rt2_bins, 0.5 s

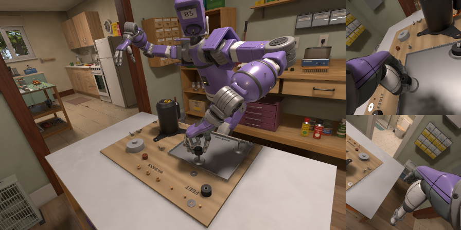R 458 -238 353, 0 0 -100, 91 42 0, 96, tips 15 -12 123, 21 106 124, 4 106 125, -13 107 122. L 428 453 65, 0 0 -100, -76 65 0, 24, tips 15 -28 124, 24 -66 125, 7 -67 125, -10 -43 56. Base. Camera 725 910 454, -39 -83 -40, -88 47 -13

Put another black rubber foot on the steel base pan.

0 128 128 128 128 128 128 0 128 128 128 128 128 128 128 128 128 128 128 128 128 128 105 128 128 128 231 129 127 128 128 128 128 128 128 128 128 128 128 128 128 128
